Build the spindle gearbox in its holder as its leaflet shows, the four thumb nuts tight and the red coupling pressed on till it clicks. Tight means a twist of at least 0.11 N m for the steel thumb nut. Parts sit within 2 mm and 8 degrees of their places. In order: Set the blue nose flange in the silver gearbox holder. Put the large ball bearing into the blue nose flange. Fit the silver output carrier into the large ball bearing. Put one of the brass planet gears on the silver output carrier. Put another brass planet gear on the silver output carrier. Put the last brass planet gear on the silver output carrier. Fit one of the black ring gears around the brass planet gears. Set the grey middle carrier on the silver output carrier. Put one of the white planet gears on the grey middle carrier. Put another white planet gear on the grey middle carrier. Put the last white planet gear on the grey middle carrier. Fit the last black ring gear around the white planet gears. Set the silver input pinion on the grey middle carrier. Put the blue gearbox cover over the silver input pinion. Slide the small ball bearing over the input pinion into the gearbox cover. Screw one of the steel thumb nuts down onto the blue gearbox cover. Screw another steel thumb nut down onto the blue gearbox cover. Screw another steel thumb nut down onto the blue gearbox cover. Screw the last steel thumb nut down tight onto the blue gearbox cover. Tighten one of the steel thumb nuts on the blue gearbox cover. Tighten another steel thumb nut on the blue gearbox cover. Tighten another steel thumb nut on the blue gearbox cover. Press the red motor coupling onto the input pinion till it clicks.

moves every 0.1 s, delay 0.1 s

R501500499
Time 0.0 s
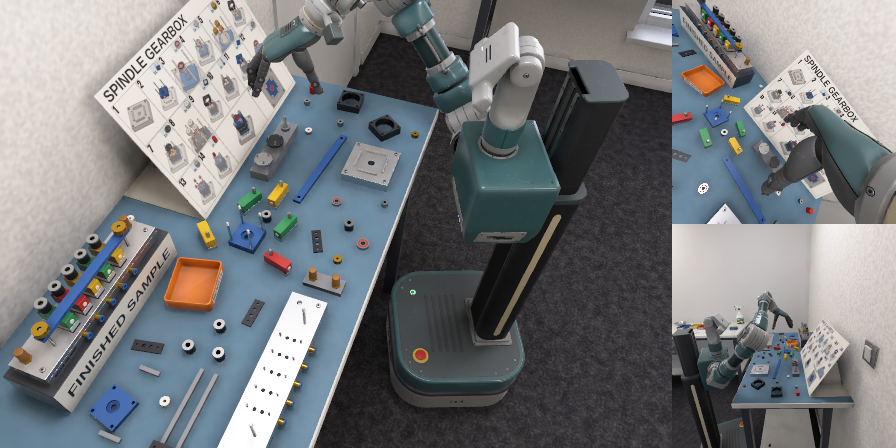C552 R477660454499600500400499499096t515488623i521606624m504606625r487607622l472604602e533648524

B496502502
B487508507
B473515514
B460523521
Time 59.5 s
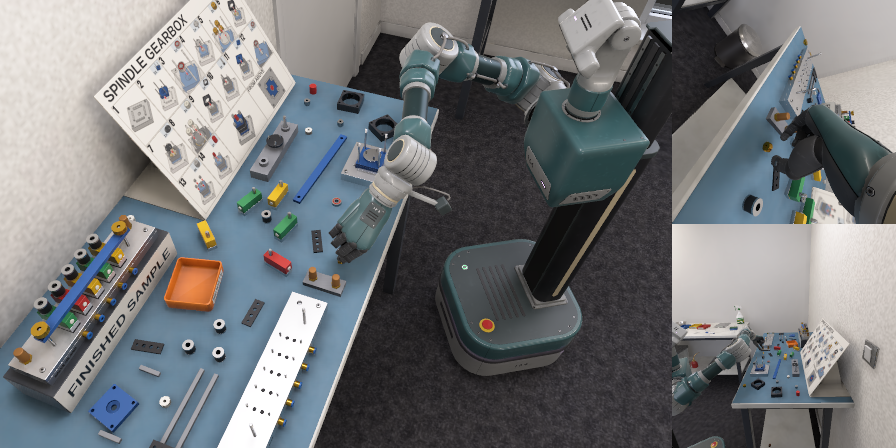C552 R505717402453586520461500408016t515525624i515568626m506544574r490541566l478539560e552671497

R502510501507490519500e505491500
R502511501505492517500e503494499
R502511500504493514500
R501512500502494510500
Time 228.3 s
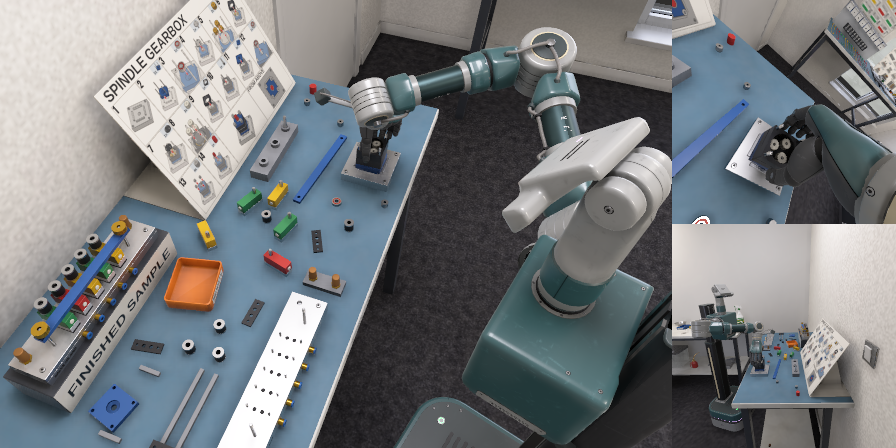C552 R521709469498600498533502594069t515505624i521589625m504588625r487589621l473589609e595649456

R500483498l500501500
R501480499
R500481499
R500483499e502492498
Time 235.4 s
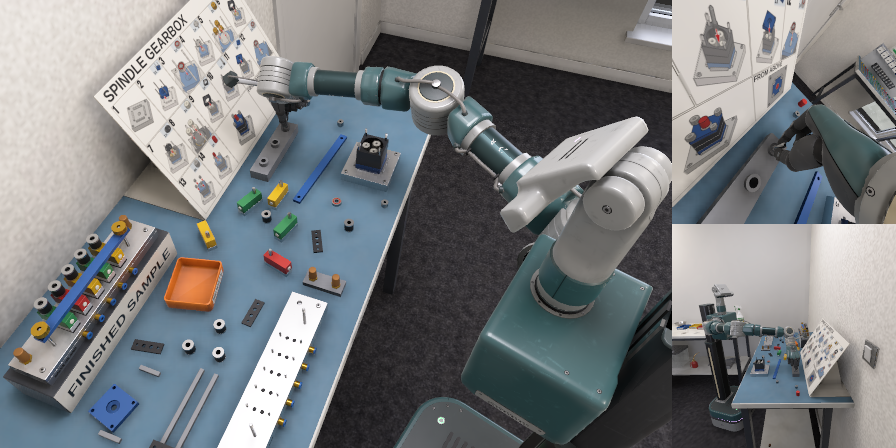C552 R471715496500600500514500599000t515538624i516556625m506544568r490540560l479540555e547659442

R501498499
R501492499
R502484498m500501498r500501499l500501499
R505477495
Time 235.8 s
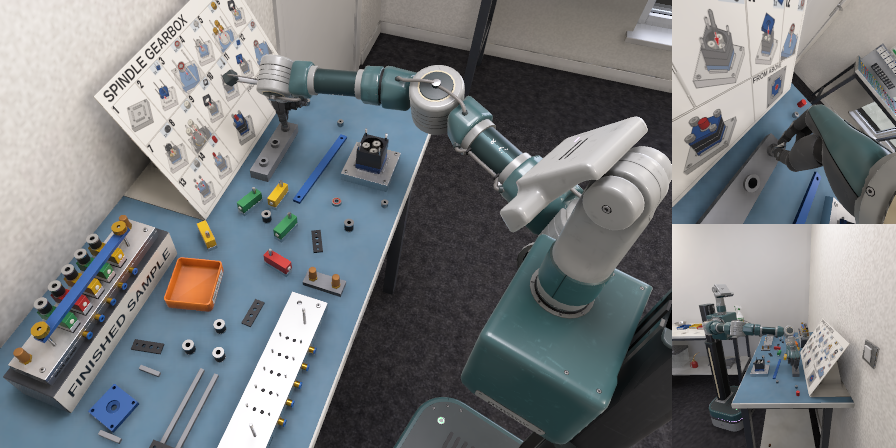C552 R471714496500600500514500599000t515538624i516556625m506544566r490541558l479541553e547658442

R512475492
R526476485e530477514
R540480478500501499500
R554483470
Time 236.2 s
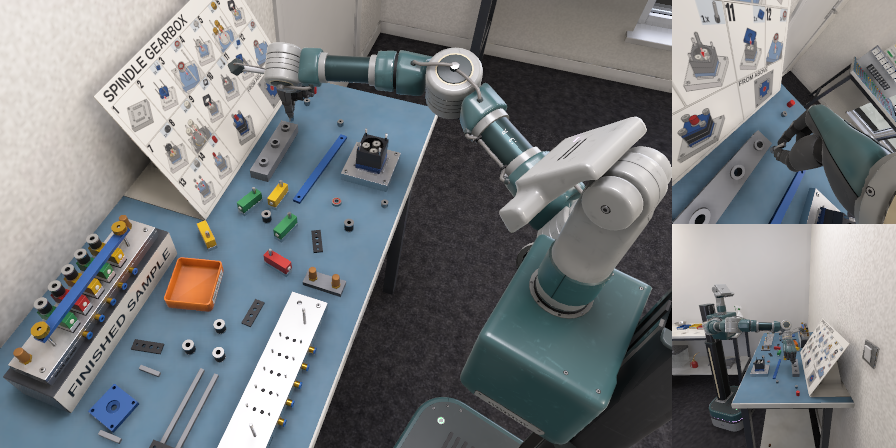C552 R477705492499600501514500599000t515538624i516556625m506545564r490541558l478541552e554651445

R560486466499502499500
R562487465
R559487466
R553489469499501499500
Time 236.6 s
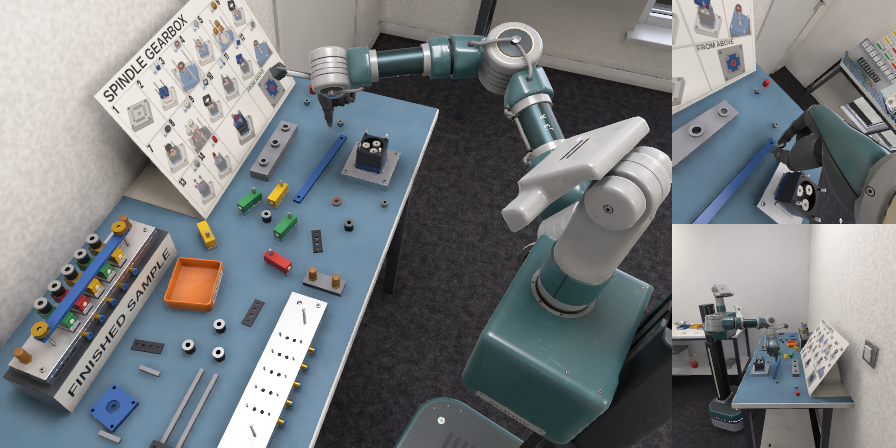C552 R501699480499600501516499599000t515538624i516556625m506545564r490541558l478541552e578644452

R547492472
R538498477499501499500
R529503482
R518508489
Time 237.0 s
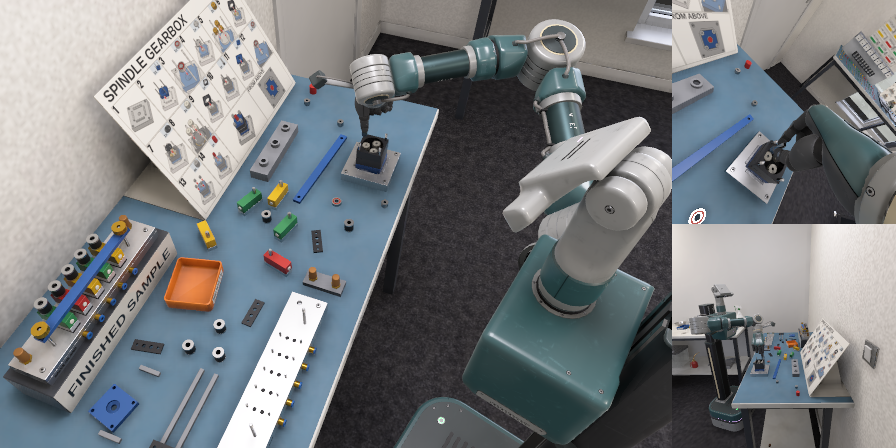C552 R518697471499600501517499599000t515538624i516556625m506545564r490541558l478541552e596644454

R509509494
R503507497
hold
hold
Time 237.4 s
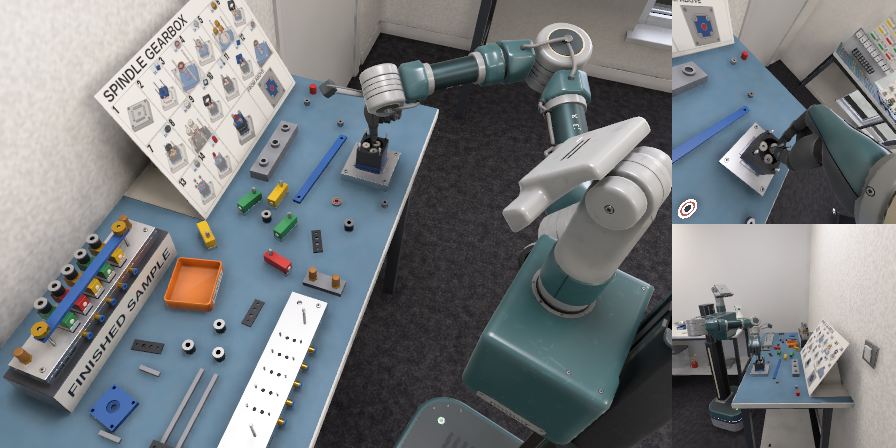C552 R521700469500600500517500599000t515538624i516556625m506545564r490541558l478541552e600646455

hold
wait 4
R500502499
R500505499500501501500
R500507499
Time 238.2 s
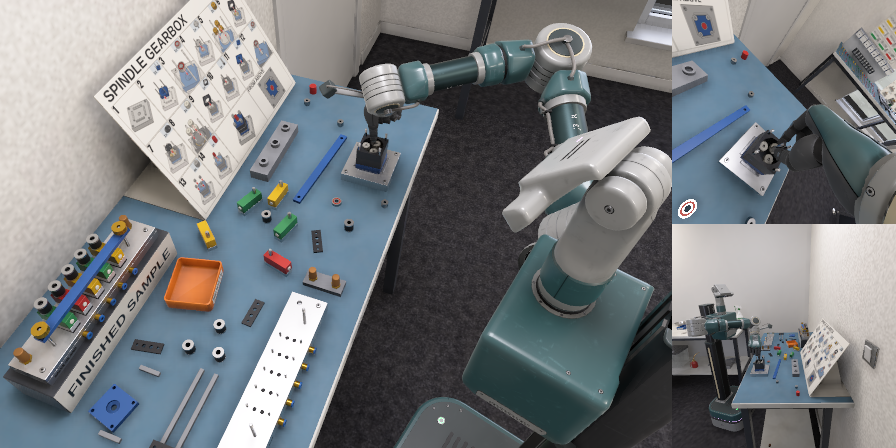C552 R521700469500600500517500599000t515538624i516556625m506545564r490541558l478541552e600646455

R500507499501500501500
R501507498
R501507498e501500500
R501506498
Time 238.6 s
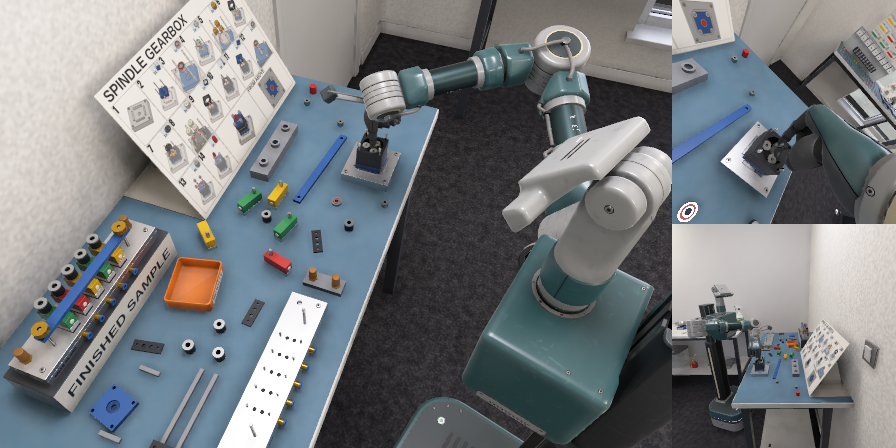C552 R521704469499600501518500598000t515538624i516556625m506545564r490541558l478541552e600647455

R500504499
R500503499
R500502499
hold
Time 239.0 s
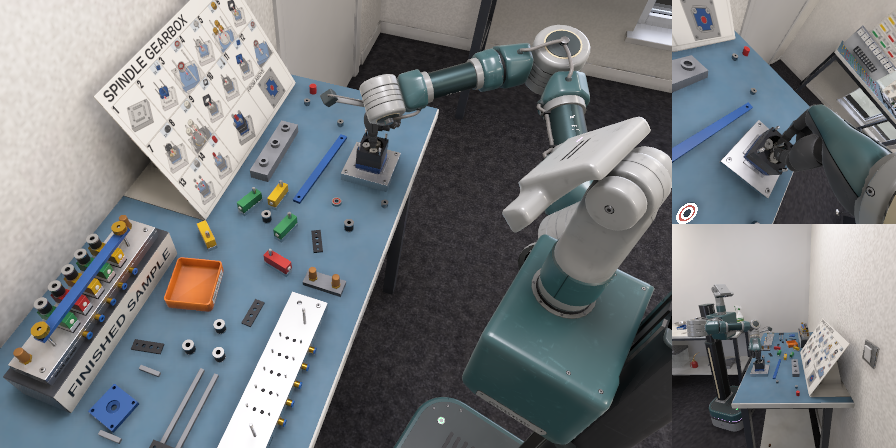C552 R521705469499600501517499598000t515538624i516556625m506545564r490541558l478541552e600647455

hold
hold
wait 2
Rt500503499i500496499
Rt501500500i500499500
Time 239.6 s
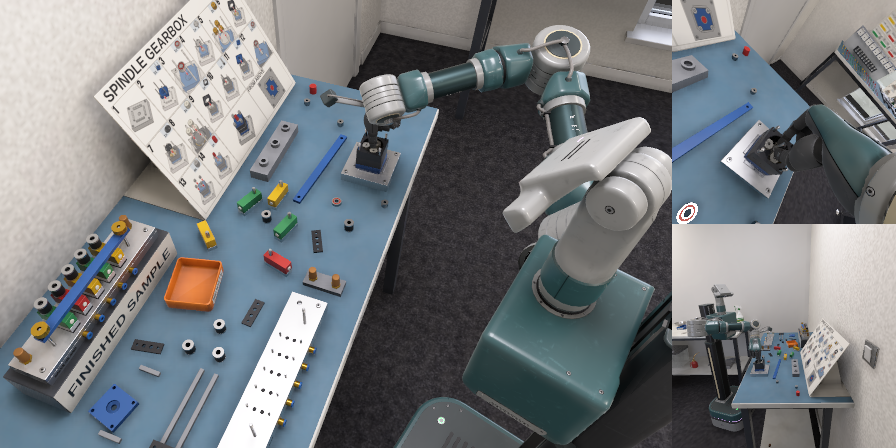C552 R521705469499600501517499598000t515538624i516556625m506545564r490541558l478541552e600647455

Rt500499500i500501500
Rt500499500i500502500
Rt500498500i500503500
Rt500497500i500503500
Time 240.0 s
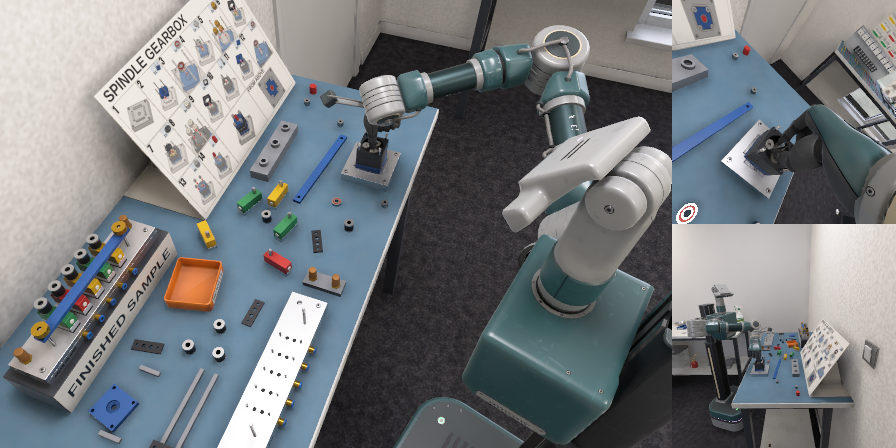C552 R521706469499600501517500598001t515536625i516558626m506545564r490541558l478541552e600647455

Rt500495500i499505500m500500502r500500502l500499502
Rm500497504r500498503l500500503
Rm500498505r500499506l500498505
Rm500500503l500500503
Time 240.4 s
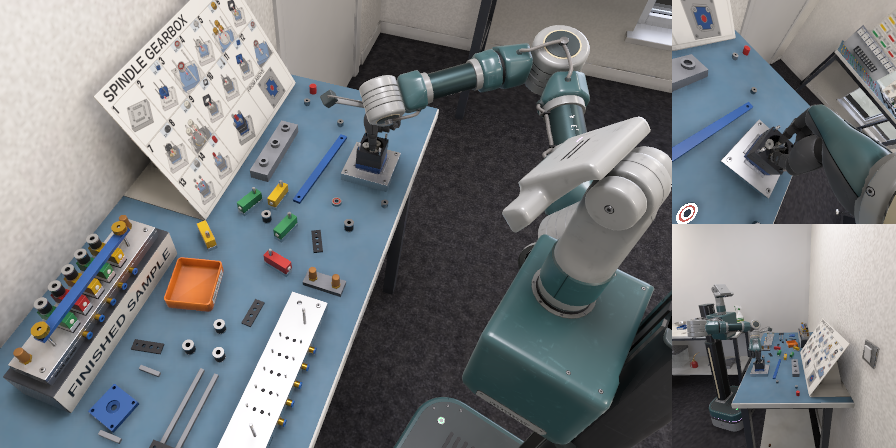C552 R521706469499600501517499598007t515531625i515563626m507543567r490540560l478541555e600647455

R500494499m500500502l500500502
R500486499m500500502r500500502l500500502
R500477498m500500502r500500502l501499502
R500473498m500500502
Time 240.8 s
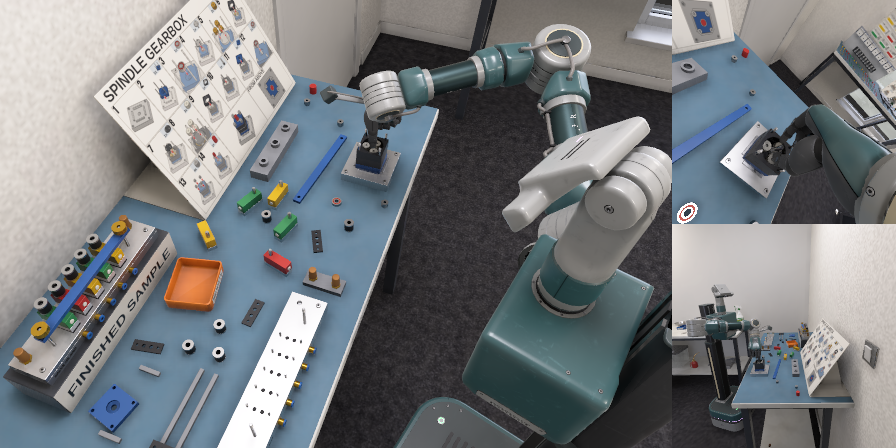C552 R521702469499600501518499598008t515531625i515563626m507543570r490540565l478540558e600647455

R500473499m500500502
R500478499m500500502
R500485498m500500502
R500492498m499501502
